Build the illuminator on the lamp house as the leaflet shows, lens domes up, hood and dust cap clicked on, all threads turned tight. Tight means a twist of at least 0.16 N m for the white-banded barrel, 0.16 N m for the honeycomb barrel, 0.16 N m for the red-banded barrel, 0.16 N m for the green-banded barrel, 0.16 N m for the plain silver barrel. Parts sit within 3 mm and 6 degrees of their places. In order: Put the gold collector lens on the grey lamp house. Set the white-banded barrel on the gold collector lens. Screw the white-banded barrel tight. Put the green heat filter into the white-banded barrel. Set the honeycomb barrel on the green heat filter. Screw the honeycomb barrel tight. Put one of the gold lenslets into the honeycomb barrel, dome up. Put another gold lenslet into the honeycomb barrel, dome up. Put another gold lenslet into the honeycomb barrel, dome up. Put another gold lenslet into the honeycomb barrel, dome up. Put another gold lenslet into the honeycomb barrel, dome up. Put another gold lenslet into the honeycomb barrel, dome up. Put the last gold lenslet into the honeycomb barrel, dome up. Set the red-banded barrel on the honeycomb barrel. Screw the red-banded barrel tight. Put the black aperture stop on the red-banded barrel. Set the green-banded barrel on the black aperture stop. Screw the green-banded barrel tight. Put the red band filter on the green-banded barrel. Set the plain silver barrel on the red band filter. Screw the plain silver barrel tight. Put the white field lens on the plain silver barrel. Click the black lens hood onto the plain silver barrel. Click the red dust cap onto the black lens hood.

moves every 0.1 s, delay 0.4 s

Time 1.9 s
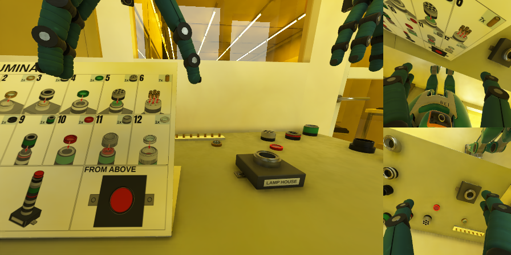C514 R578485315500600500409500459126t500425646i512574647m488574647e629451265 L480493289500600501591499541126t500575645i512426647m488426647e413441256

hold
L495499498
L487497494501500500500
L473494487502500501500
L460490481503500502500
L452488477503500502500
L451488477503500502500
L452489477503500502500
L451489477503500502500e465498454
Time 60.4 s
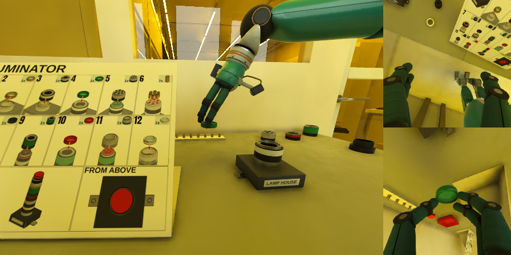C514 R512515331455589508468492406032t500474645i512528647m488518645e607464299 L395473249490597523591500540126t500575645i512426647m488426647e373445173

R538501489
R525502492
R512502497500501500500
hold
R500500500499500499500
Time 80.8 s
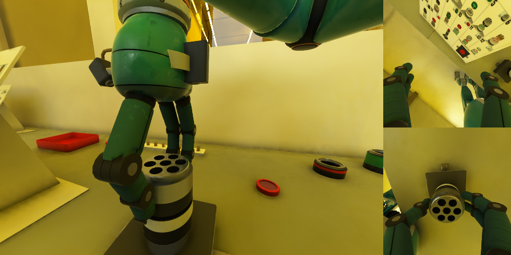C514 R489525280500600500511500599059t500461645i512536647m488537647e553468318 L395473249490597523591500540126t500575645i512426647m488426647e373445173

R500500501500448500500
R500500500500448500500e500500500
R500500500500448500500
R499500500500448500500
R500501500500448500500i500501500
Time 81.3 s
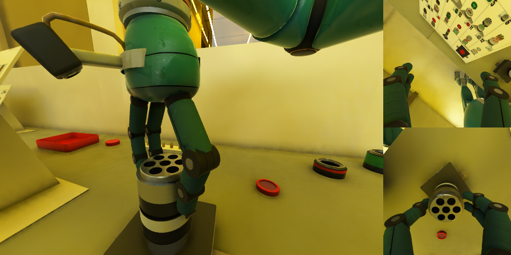C514 R489525280500600500423500564061t500460645i512538647m488538647e553470318 L395473249490597523591500540126t500575645i512426647m488426647e373445173

R500500500500449500500
R500500500500448500500
R500500500500448499500
R500500500500448499500
R500500500500448500500
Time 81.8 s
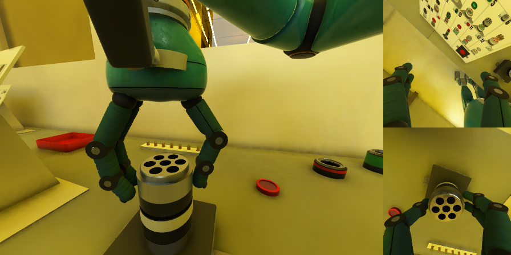C514 R489525280499600500405499470061t500460645i512538647m488538647e553472318 L395473249490597523591500540126t500575645i512426647m488426647e373445173

R500500500500448500500e500500500
R500500500500448500500
R500500500500448500500
R500500500500448500500
R500500500500448500500
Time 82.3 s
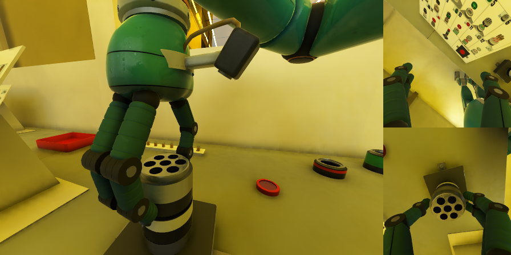C514 R489525280500600500473500404061t500460645i512538647m488538647e553473318 L395473249490597523591500540126t500575645i512426647m488426647e373445173

R500500500500448500500
R500500500500448500500
R500500500500448500500
R500500500500448500500
R500500500500452500500e499499500
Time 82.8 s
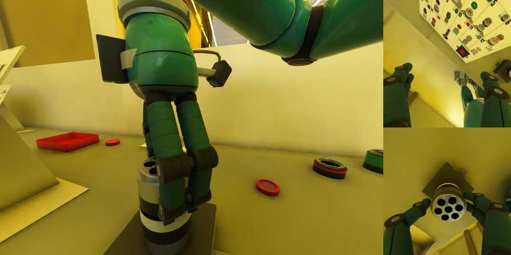C514 R489525280500600500566500425061t500460645i512538647m488538647e552475318 L395473249490597523591500540126t500575645i512426647m488426647e373445173

R500500500500470500500
R500500500
hold
hold
Rt500504500i500496500m500496500
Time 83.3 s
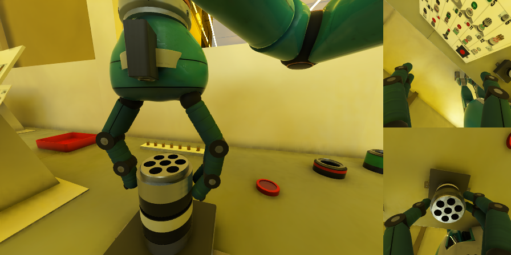C514 R489524280499600500600501508061t500460645i512538647m488538647e552475318 L395473249490597522591500540126t500575645i512426647m488426647e373445173

Rt500505500i500495500m500495500
Rt500505500i500495500m500495500
R500500500500501500500t500501500i500495500m500499500
R500500500500504500500t500504500i500497500m500497500
R500500500500509500500t500511499i500493499m500492499
R500500500500526500500t500518496i500488497m500487497
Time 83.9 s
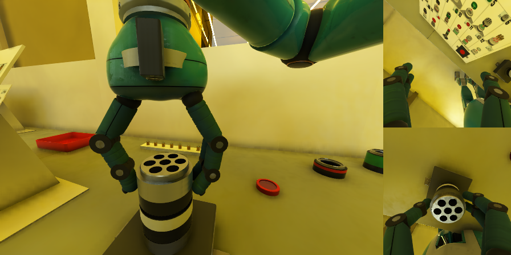C514 R489524280499600500599501511057t500463645i512536647m488537647e552475318 L395473249490597523591500540126t500575645i512426647m488426647e373445173

R500500500500543500500t500518496i500486497m500486497
R500500499500550500500t500519495i500485497m500484497
R500500499500552500500
R499500499500552500500
R499500499500552500500
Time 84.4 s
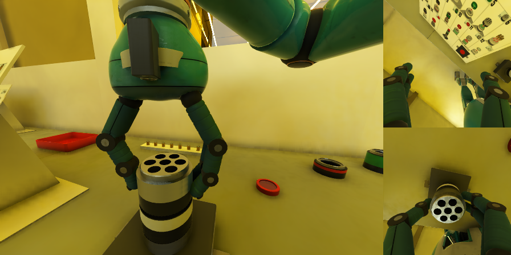C514 R489524280499600500598500481052t500465645i512534647m488535647e553475318 L395473249490597523591500540126t500575645i512426647m488426647e373445173

R498500499500552500500e500494500
R498499499500552500500
R498499500500552501500
R497500500501552501500
R497499500501552501500
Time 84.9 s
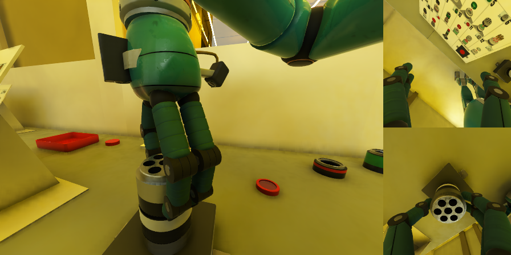C514 R489525280500600500539500408052t500466645i512534647m488535646e552474318 L395473249490597523591500540126t500575645i512426647m488426647e373445173

R497499501500552501500
R497499501500553501500
R497499502501552500500
R497499502501552500500e499494500
R497499503501552501500
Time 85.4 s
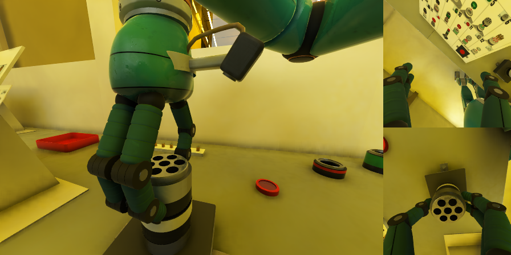C514 R490525280500600500444500417052t500465645i512534647m488535646e553473318 L395473249490597523591500540126t500575645i512426647m488426647e373445173

R497499503501553501500
R498499503501552501500
R498499503501552501500
R499499504500552500500e501494500
R499499504500552500500e501493500
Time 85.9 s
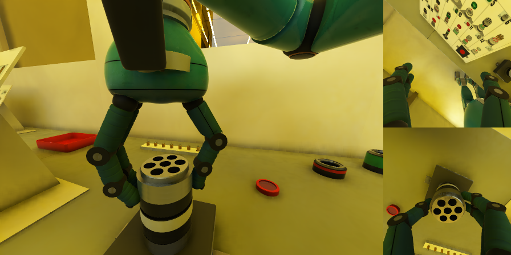C514 R489525279500600500400500502052t500465645i512534647m488534647e553471318 L395473249490597523591500540126t500575645i512426647m488426647e373445173

R500499503501553500500
R500499503501553500500
R500499503501552500500
R501499503501552500500
R501499502501549500500
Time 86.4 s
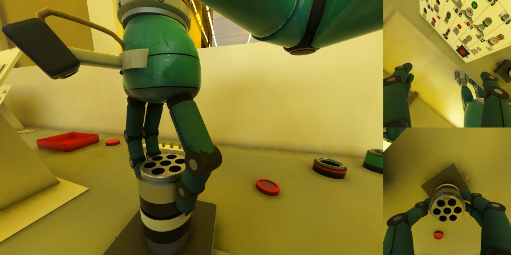C514 R489525279500600499447500585052t500464645i512533646m488534647e553469318 L395473249490597523591500540126t500575645i512426647m488426647e373445174

R501499502501530500500
hold
hold
R501499501500500500500
R500500500
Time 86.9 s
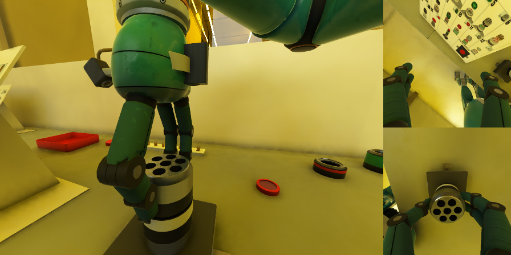C514 R489525280500600500531500595052t500464645i512533647m488534647e553468318 L395473249490597523591500540126t500575645i512426647m488426647e373445173

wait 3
R501499501t500517497i500489498m500488498
R501499501500499500500t500507499i500495499m500495499
R501499501500497500500t500499500i500501500m500501500
R501500501500491500500t500498500i500502500m500502500
R501500501501474500500t500498500i500503500m500503500
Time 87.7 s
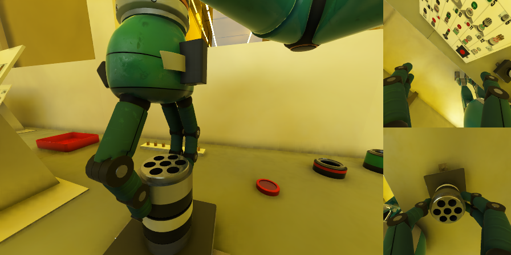C514 R489525280500600500540500592052t500464645i512533647m488534647e553467318 L395473249490597523591500540126t500575645i512426647m488426647e373445173

R501500500501457500500t500498500i500504500m500504500
R500500500500449500500i500503500
R500501500500448499500
R500500500500448499500
R499500500500448500500
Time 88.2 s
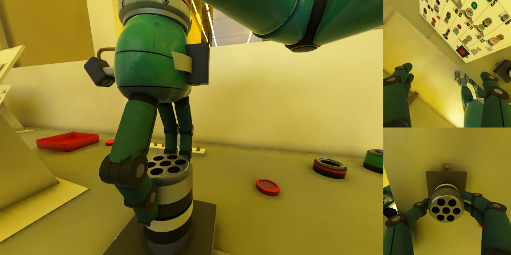C514 R489525280499600500512500599058t500460646i512535647m488536647e553468318 L395473249490597523591500540126t500575645i512426647m488426647e373445173

R500500500500448500500i500501500
R500500500500448500500t500501500
R500500500500448499500
R500500500500448499500i500501500e499500500
R500500500499448500500
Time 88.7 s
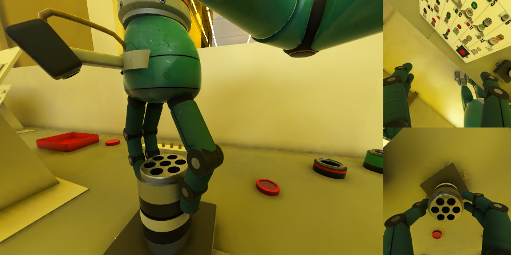C514 R489525280499600500417499556061t500460646i512537646m488539647e553471318 L395473249490597523591500540126t500575645i512426647m488426647e373445173

R500500500500448500500
R500500500500448500500
R500500500500448499500
R500500500500448499500
R500500500500448500500
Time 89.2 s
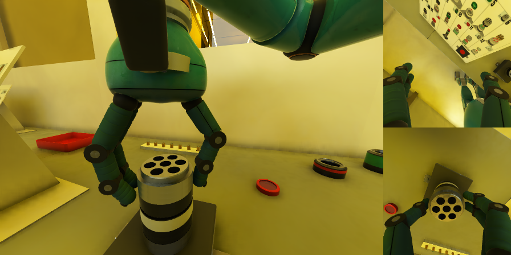C514 R489525280499600500408500461061t500460646i512538646m488539647e553472318 L395473249490597523591500540126t500575645i512426647m488426647e373445173

R500500500500448500500
R500500500500448500500
R500500500500448500500e500499500
R500500500500448500500
R500500500500448499500
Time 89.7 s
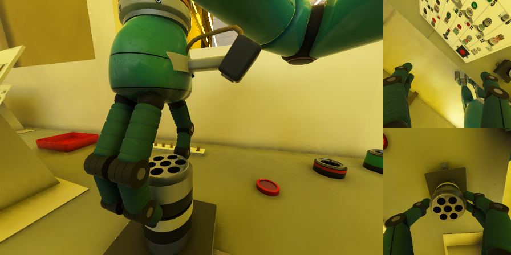C514 R489525280500600500483500401061t500460646i512538646m488539647e553474318 L395473249490597523591500540126t500575645i512426647m488426647e373445173

R500500500500448499500
R500500500500448500500
R500500500500448500500
R500500500500448500500
R500500500500452500500
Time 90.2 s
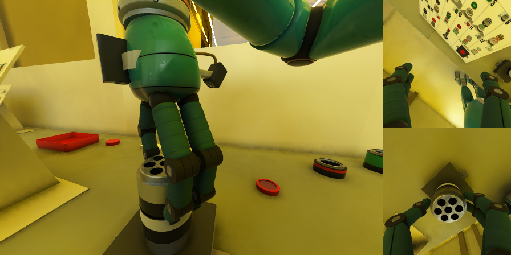C514 R489525280500600500566500425061t500460646i512538646m488539647e552474318 L395473249490597523591500540126t500575645i512426647m488426647e373445173

R500500500500470500500
hold
R500500500500498500500
R500500500500500500500
Rt500504500i500496500m500496500
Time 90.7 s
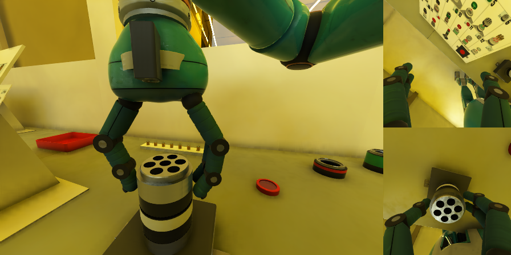C514 R489525280500600500599500510061t500460646i512538646m488539647e552476318 L395473249490597523591500540126t500575645i512426647m488426647e373445173

Rt500505500i500495500m500495500
Rt500505500m500495500
R500500500500501500500t500500499i500495500m500499500
R500500500500502500500t500503500i500498500m500498500
R500500500500504500500t500510498i500494499m500493499
R499500500500509500500t500518497i500489498m500487498
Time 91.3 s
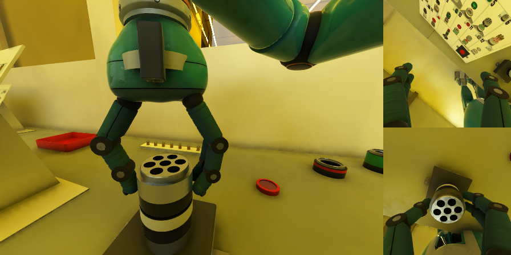C514 R489525280500600500599500512056t500463646i512535646m488536647e552476318 L395473249490597523591500540126t500575645i512426647m488426647e373445173

R500500500500525500500t500519495i500487497m500486497
R500500500500543500500t500519496i500485497m500485497e501495500
R500500500500550500500m500484497
R500499500500551500500
R499499500500552500500
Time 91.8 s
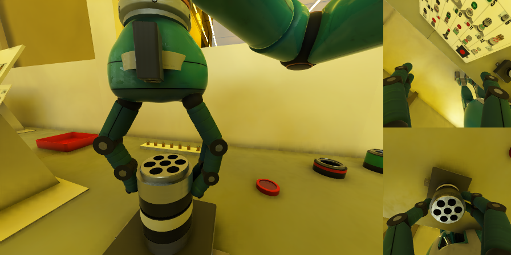C514 R489525280500600500600500499052t500465645i512534646m488535647e552476318 L395473249490597523591500540126t500575645i512426647m488426647e373445173

R499499500500553500500
R499499500500552501500
R498499500501552501500
R498499500500552500500
R498499500500552500500e499494500
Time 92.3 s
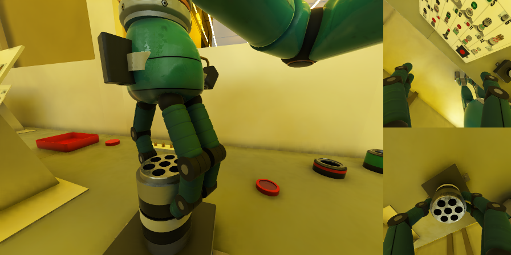C514 R489525280500600500556500417052t500466645i512534646m488535646e552475318 L395473249490597522591500540126t500575645i512426647m488426647e373445173

R498499501500552501500
R497499501501552501500
R497499501501553500500
R497499502500552501500
R498499502500552501500
